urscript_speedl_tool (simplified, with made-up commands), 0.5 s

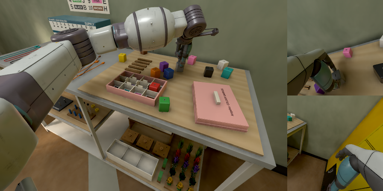R 704 131 -84, 0 100 0, 64 0 77, 119, tips 21 -14 152, 30 130 154, 6 130 155. L 206 312 684, 0 100 4, 1 4 -100, 19, tips 21 -29 153, 23 -83 155, 9 -54 88. Base. Head 40 39. Camera 379, 0 63 78, 100 0 0

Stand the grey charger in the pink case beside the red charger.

right: speedl(in_tool([0.000, 0.000, 0.000, 0.00, 0.00, 0.00]), a=5)
right: rq_move(0)
right: set_thumb([0.000, 0.000, 0.000])
right: set_index([0.000, 0.000, 0.000])
right: set_middle([0.000, 0.000, 0.000])
left: speedl(in_tool([-0.071, 0.062, -0.103, 0.00, 0.00, 0.19]), a=5)
left: rq_move(245)
left: set_thumb([0.000, 0.000, 0.000])
left: set_index([0.000, 0.000, 0.000])
left: set_middle([0.000, 0.001, -0.013])
set_base([0.000, 0.000, 0.000])
set_head([0.00, 0.00])
